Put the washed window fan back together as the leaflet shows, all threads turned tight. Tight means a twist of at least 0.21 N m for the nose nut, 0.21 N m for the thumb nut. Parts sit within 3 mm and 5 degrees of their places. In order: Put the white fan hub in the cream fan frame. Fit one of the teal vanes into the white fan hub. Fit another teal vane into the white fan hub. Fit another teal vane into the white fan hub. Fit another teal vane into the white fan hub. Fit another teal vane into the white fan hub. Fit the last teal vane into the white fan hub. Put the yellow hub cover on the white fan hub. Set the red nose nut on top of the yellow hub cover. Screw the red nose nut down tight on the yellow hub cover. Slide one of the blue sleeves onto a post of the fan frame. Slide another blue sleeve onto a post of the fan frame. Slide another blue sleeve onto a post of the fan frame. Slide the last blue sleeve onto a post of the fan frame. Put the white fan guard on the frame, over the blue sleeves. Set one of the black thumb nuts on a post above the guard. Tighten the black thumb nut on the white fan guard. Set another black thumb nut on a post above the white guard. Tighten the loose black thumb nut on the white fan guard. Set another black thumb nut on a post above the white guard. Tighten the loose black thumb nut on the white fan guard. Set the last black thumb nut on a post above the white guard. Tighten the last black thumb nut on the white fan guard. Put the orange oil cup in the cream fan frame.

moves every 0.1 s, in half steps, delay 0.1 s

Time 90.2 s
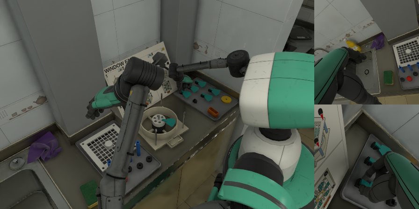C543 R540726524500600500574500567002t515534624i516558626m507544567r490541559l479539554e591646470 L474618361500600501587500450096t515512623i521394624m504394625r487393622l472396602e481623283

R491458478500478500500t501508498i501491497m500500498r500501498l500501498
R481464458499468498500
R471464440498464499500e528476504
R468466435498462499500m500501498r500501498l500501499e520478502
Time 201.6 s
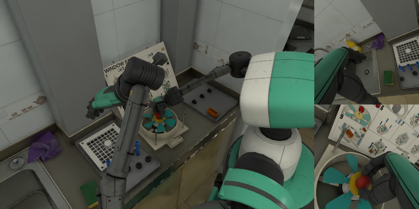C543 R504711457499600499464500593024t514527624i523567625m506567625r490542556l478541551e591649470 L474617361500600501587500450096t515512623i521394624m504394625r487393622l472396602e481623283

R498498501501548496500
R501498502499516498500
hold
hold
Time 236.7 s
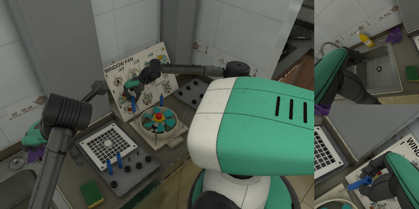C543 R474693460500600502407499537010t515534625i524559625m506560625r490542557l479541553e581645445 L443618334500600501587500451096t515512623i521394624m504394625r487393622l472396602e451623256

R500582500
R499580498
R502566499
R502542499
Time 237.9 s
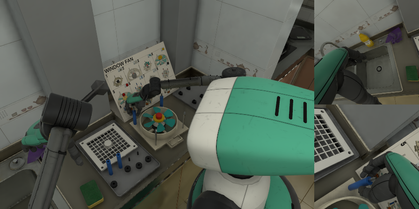C543 R474713460500600502407499537018t515530625i524563626m506564625r490542557l479541553e580650444 L443618334500600501587500451096t515512623i521394624m504394625r487393622l472396602e451623256

Rt500496500m500504500l500499505
hold
Rr500500502l500499504
Rr500500502l500500502
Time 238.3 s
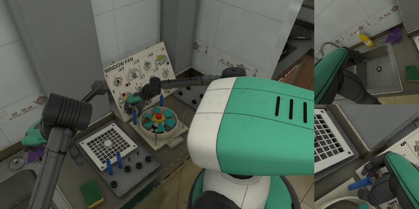C543 R474712460500600502407499537029t515525625i524569626m506569625r490541563l478539559e580650444 L443618334500600501587500451096t515512623i521394624m504394625r487393622l472396602e451623256

hold
Rr500500502l501500501
hold
Rr500500502
hold
R500490500r500499501
R500472500
R500458500
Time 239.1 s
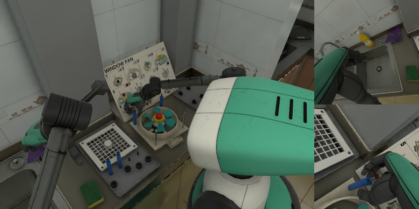C543 R474711460500600502407499537029t515525625i524569626m506569625r490540566l479539560e580650445 L443618334500600501587500451096t515512623i521394624m504394625r487393622l472396602e451623256

R502456499
R502456499
R500456500e503482503
R496458478t500499500i500501500m500501500
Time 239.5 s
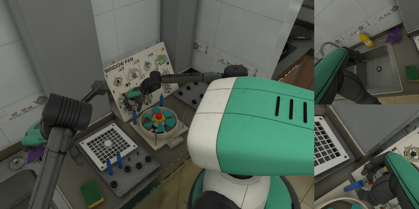C543 R474702460500600502407499537029t515525625i524569626m506569625r490540566l479539560e581647445 L443618334500600501587500451096t515512623i521394624m504394625r487393622l472396602e451623257

R488460441
R483464415m500501500
R482472405
R481480401
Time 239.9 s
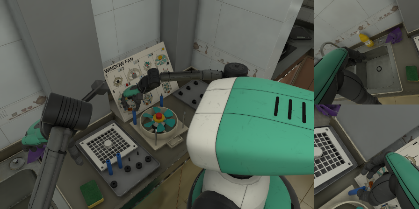C543 R471694447500600502407499537031t514524625i524570626m506570625r490540566l479539560e578646445 L443617334500600501587500451096t515512623i521394624m504394625r487393622l472396602e451623257

R480486399
R480494398498500499500
R480502398e446508495
R480510398
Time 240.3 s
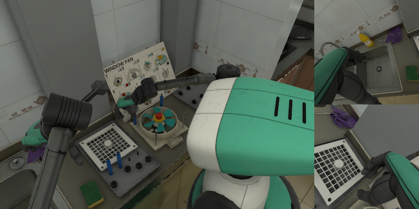C543 R467692426500600501407500538031t514524625i524570626m506570625r490540566l479539560e569649445 L443618334500600501587500451096t515512623i521394624m504394625r487393622l472396602e451623257

R480518398
R482528399498500499500
R481534401
R486534425
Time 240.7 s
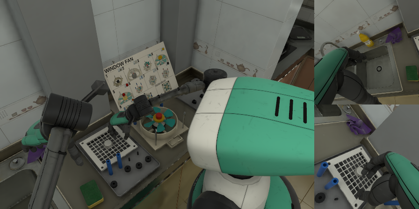C543 R463695407500600501407500538031t514524625i524570626m506570625r490540566l479539560e558652443 L443618334500600501587500451096t515512623i521394624m504394625r487393622l472396602e451623257

R493532462e476514490
R500522492e498504499
hold
hold
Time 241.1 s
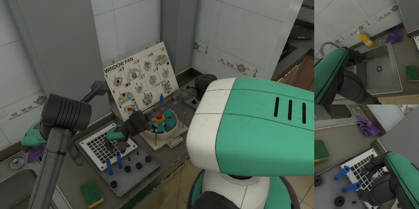C543 R460702397500600501407500538031t514524625i524570626m506570625r490540566l479539560e552656440 L443618334500600501587500451096t515512623i521394624m504394625r487393622l472396602e451623257

R500500500
hold
R500510500
R500530500
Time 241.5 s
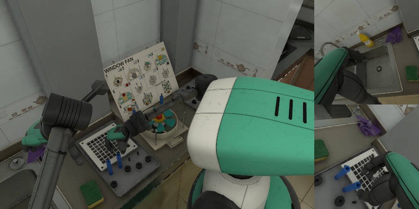C543 R460702397500600500407500538031t514524625i524570626m506570625r490540566l479539560e552656440 L443618334500600501587500451096t515512623i521394624m504394625r487393622l472396602e451623257

R502544499
R501548498
R499540498
R500528500
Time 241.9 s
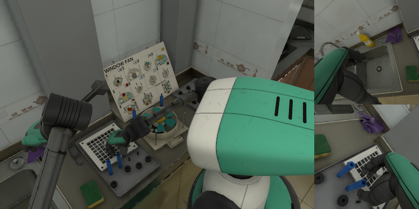C543 R461710397501600500407500538031t514524625i524570626m506570625r490540566l479539560e552659439 L443618334500600501587500451096t515512623i521394624m504394625r487393622l472396602e451623257

R500516500
hold
hold
Rt501504500i500496500m500497500
